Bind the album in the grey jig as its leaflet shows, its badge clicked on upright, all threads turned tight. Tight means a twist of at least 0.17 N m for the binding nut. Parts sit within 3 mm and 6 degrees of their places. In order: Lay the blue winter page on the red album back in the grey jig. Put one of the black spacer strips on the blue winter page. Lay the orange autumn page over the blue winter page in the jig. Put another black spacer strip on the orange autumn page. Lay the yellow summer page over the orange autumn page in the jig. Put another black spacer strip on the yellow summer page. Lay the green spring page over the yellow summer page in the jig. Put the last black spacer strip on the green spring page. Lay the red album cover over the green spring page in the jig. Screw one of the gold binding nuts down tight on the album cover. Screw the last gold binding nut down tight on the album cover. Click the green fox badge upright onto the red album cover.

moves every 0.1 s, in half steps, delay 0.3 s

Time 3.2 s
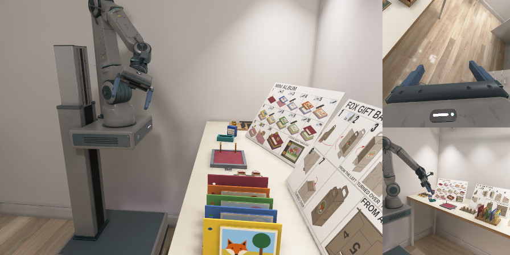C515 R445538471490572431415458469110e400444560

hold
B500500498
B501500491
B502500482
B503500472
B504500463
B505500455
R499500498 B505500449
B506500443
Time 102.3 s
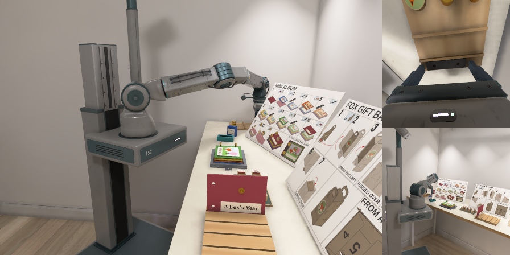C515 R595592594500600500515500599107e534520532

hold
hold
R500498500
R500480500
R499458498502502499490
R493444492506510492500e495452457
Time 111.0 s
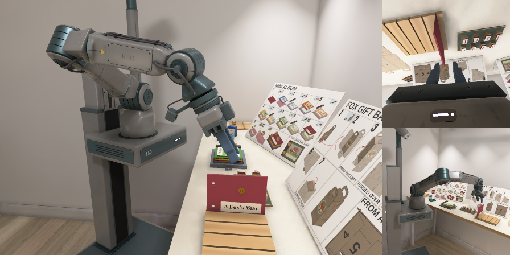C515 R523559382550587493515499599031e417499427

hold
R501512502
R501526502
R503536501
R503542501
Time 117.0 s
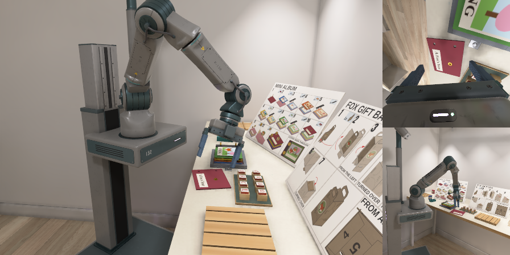C515 R518584441471592473594532511110e470472447

R488520508523508475500
R488518508521508476500
R490512508516506479500
R494508506512504485500
hold
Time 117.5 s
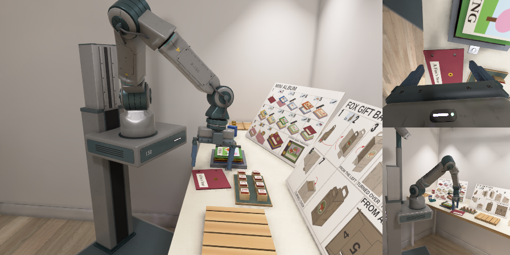C515 R515590444494600494599507508110e453473441

hold
hold
R498510501501498497500
R496522499501494497500
R496524499
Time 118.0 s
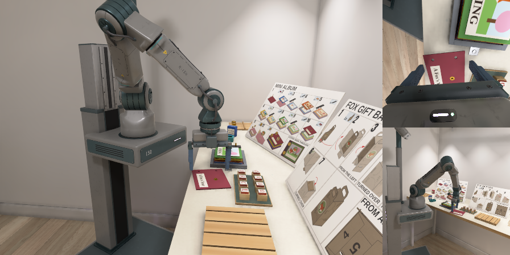C515 R514591444500600500600500506110e448474440

R498520501e504514488
R499512503
hold
hold
R500504500501500497490
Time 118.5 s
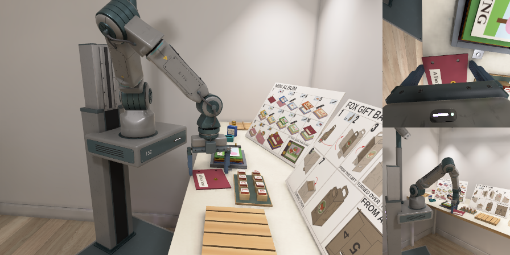C515 R514595444501600500600499509110e449477437

hold
hold
hold
R500494500501502497491
R503476501
R512454509499504498500
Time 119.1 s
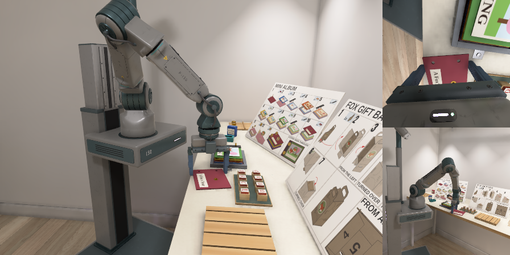C515 R513595445501600500600500509105e449477437

R526440525500508500500
R541442543501512502500e519472529
R552456558501514502500e538480525
R554474570500514500500e553484524
R555486578500512500500e564488524
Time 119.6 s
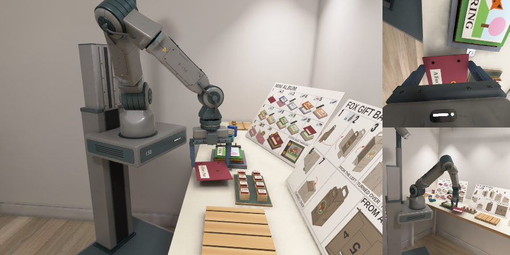C515 R516587447501600500600499505105e448472442

R551494579501512502500e568494525
R546498581501514502500e566496525
R536500572500512500500e554498526
R521502554500508500500e539498520
R509504533500504500500e521500512
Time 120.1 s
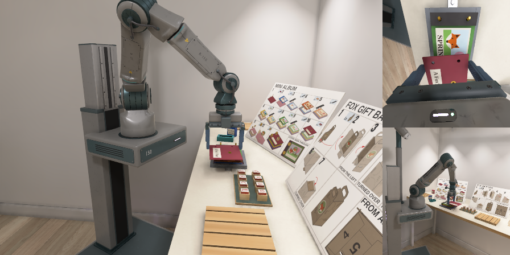C515 R531580466500600500600500493105e463468449

hold
hold
hold
R500500500
R501500502
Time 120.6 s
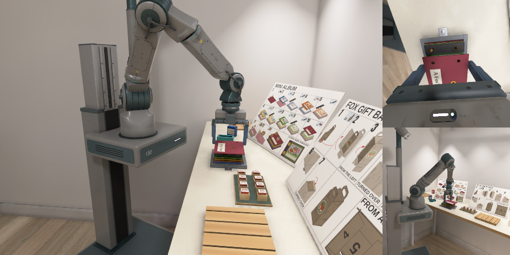C515 R536581479500600500599500486105e472468453

R500500513496500501500
R501500521490500501500
R502498525488498502500
R502498523490498501500
R502500516
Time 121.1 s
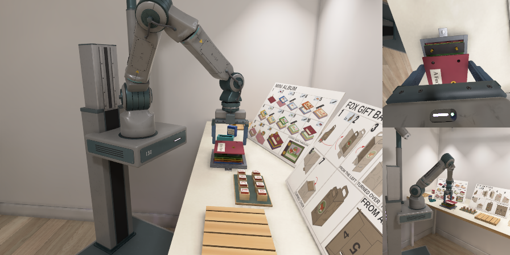C515 R536581480500600499599500486105e473467454

R500502513
hold
R500502500
R500508500
R500514500
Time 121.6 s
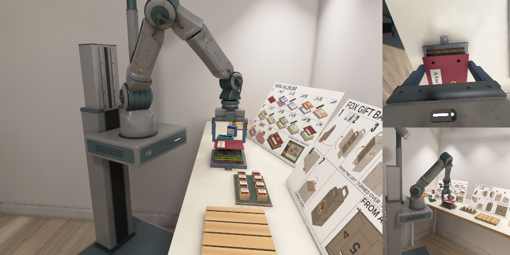C515 R537581485499600492599500487105e477465460

R500518500
R500518500
R500512500e508508493
hold
hold
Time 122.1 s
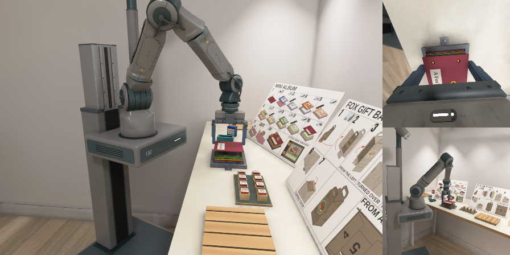C515 R537583485499600493599500487105e479466460

hold
R500500500504500499500
R500502500508500499500
R499502498510500499500
R500502500510500499510
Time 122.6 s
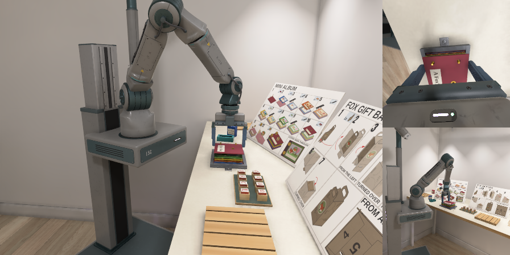C515 R537585485499600494599500487105e480467458

R500500500506500498504
R500500500
R500498500500492500500
R500496500501482502500
R500494500500468500500
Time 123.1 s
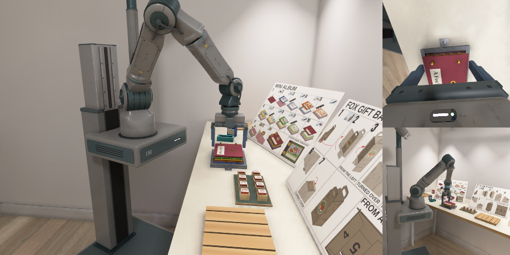C515 R537585485500600500599500487109e478469455

R500490500500456500500e491512480
R501482502499446498500e485512476
R508476504498438494500e483508481
R527470518496434489500e495504493
R550470533494434483492e511504502
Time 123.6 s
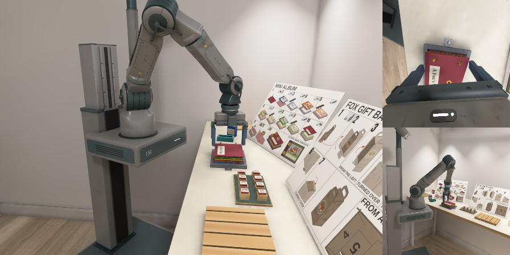C515 R537583485500600500599500515109e477470452

R562474550490428478500e527506510
R567478563487422475485e534506513
R563480575486420471500e538506518
R556482582484420472491e537504521
R547482585482418472500e538502525
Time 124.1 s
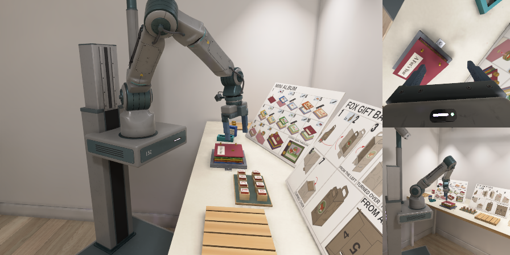C515 R548576494515599497569491572093e477472451

R539482592481418475491e537502527
R529482596478420480500e540504530
R522484598476420485491e545508533
R517484602474418488500e548510534
R513486604474418488491e549514536
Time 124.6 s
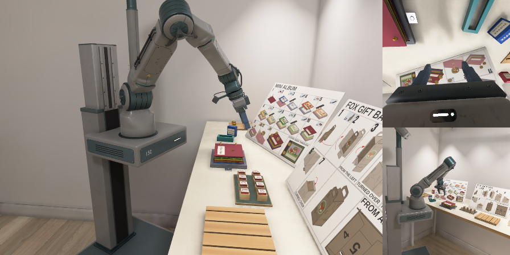C515 R562571520541591503489501599075e490473459

R509490603474418488500e550516540
R505492604473418488491e549516544
R502496603472418487500e549518549
R500500604474418486490e548520553
R498504603471418491500e552526556
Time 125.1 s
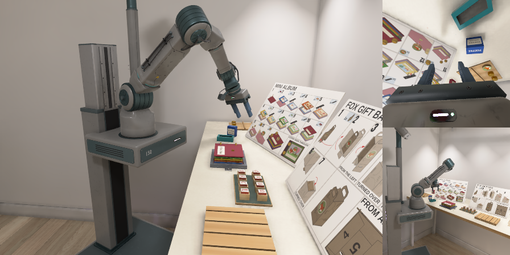C515 R565567545544589513430525567048e501476467

R497508601469418496500e556536563
R495516599467420503500e561546570
R495520593467420508500e561554578
R495528589466420512500e560564585
R496534584467420516500e554570593
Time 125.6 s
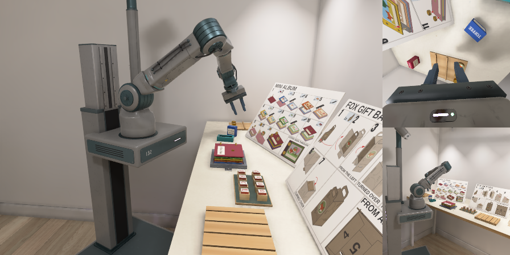C515 R565569574537591520409540491038e516483482

R497540575472424516500e544570595
R497544565476428517500e533568592
R499544545480440516500e523562577
R500540530484452514500
R499530515491466510500
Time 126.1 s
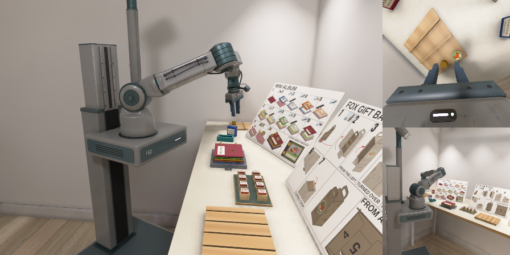C515 R564578596512599509438515423038e531501506

R498520505496480506500
R499508498497490503500
hold
R500500500
R500500500
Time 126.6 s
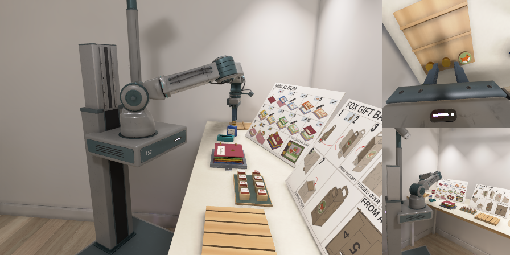C515 R564586602500600500467500406038e534513520

hold
R500504500500496500500
R500508500500490500500
R498514501502486499500
R499518503502486499500
R500522500500492500500
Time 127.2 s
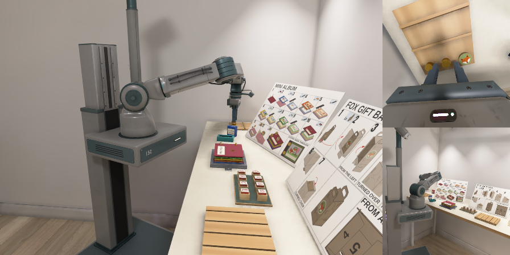C515 R564587602500600500470500405038e534513521

R500524500
R500516500
R500504500500500500479
hold
hold
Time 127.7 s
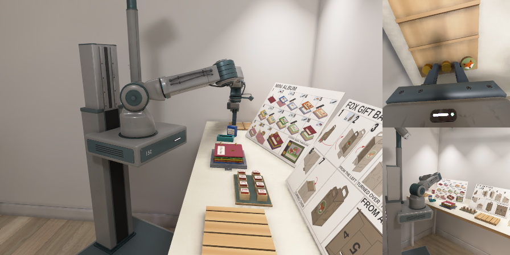C515 R564593602500600500477500403038e535516521

hold
R500496500
R499478498501500497500e499492490
R500456494506498492490
R501438468514492480500
R500428439519486470500
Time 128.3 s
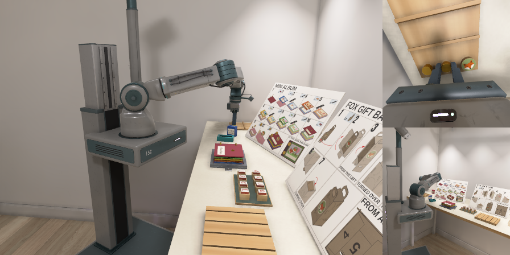C515 R564592603500600500477500403024e535516521

R502434408520484461500e466428361
R506448392517484458500e453438355
R509464380509484461500e444448365
R509472376501484466500e437456380
R509482374491486475500e436464397
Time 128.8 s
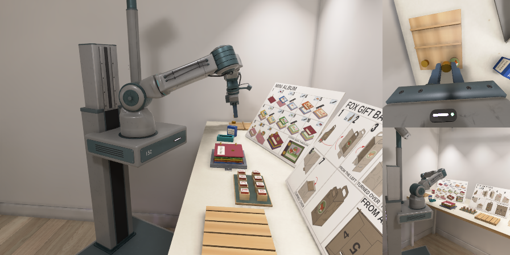C515 R564577590522597513488516402024e530502499

R507490370485486486500e437472412
R503498370479486495500e437476423
R500502368478488499500e437482429
R494504369477488502500e434486432
R486504369478486504500e431486437
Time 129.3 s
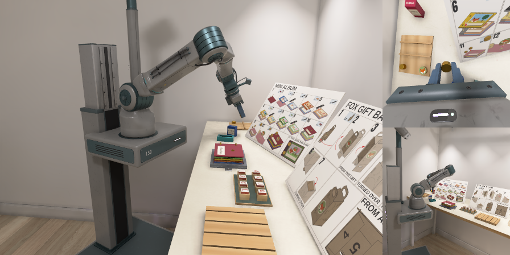C515 R567570556545588517507515401024e514490468

R474506373479486512500e431490442
R464508375479486520500e435498449
R452510377483484529500e435506449
R439510381488484538500e440514449
R429514394493484541500e442520450
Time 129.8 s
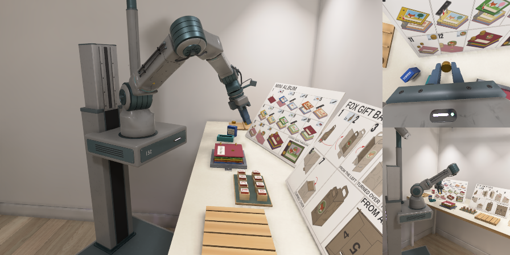C515 R563571521540591504520496402024e495486449

R425518408498484537500e447524457
R439524436500486530500e465524468
R463526466501490521500
R483518489
R495508498
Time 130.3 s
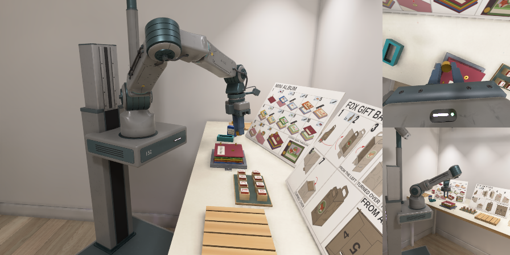C515 R547575490510600499536496407024e478490435

R499500498500500500500
hold
hold
R511504507
R521510512
